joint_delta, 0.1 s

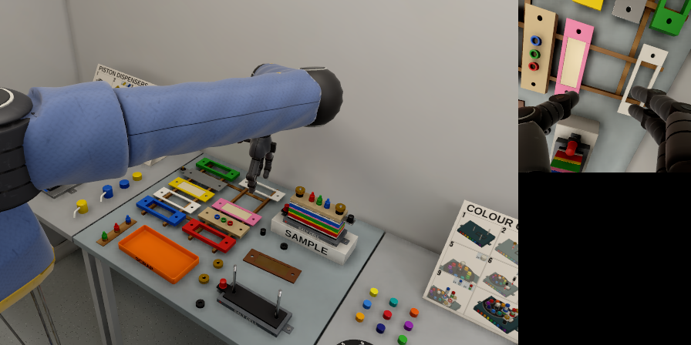R joints 86 24 -106 73 -72 2 126, 895 -156 112, -2 1 -100, 97 23 -1, 75, tips 0 -50 177, 15 48 178, -15 48 178. Torso joints 898. Base. Camera -131 -750 948, 72 41 -56, 54 -84 7

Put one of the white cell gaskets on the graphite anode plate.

R474452507398510499549501t500500500i500499500m500501500 T504 B500500500
